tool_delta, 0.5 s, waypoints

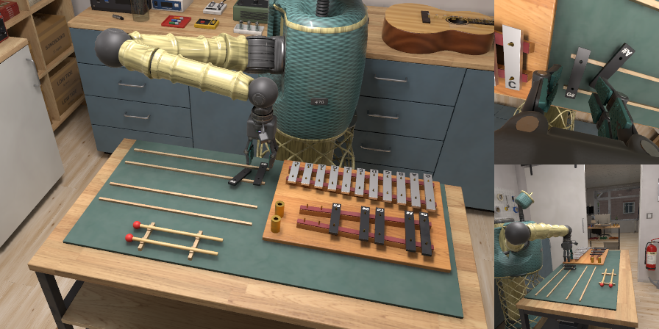R 49 894 1188, 0 100 0, -97 0 25, 57. Base. Camera 977, 0 61 79, 100 -1 0

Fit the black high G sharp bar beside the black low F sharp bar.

R500498547499500499476 B500500500
